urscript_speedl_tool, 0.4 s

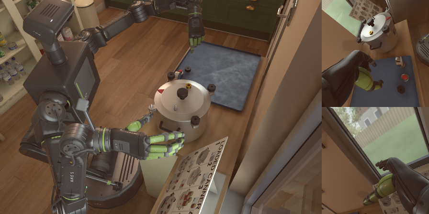R -13 486 346, 76 25 61, 65 -20 -73, 96, tips 15 -12 123, 21 106 124, 4 106 125, -13 107 122, -28 104 102. L 121 687 964, -1 100 1, -3 -1 100, 29, tips 15 -16 124, 15 -77 125, 7 -43 74, -10 -40 66, -22 -39 60. Base. Camera 898, -3 77 64, 100 4 0

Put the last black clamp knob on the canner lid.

speedl(in_tool([0.001, -0.001, 0.001, 0.00, 0.00, 0.00]), a=5) # right
rq_move(0) # right
set_thumb([0.000, 0.000, 0.000]) # right
set_index([0.000, 0.000, 0.000]) # right
set_middle([0.000, 0.000, 0.000]) # right
set_ring([0.000, 0.000, 0.000]) # right
set_little([0.000, 0.000, 0.000]) # right
speedl(in_tool([-0.002, 0.067, 0.200, 0.03, -0.01, -0.23]), a=5) # left
rq_move(177) # left
set_thumb([0.000, 0.000, 0.000]) # left
set_index([0.000, 0.000, 0.000]) # left
set_middle([0.000, 0.000, 0.000]) # left
set_ring([0.000, 0.000, 0.000]) # left
set_little([0.000, 0.000, 0.000]) # left
set_base([0.000, 0.000, 0.000])
